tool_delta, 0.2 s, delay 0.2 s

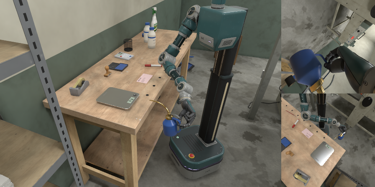R 199 718 770, -64 24 -73, 75 40 -52, 0, tips 17 41 124, 24 61 126, 6 50 124, -10 42 56, -22 42 51. Camera 1571, -1 56 83, 100 1 0

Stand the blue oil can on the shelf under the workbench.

R540558508517508504500t491519491i497483493m501500500r500500500l500500500
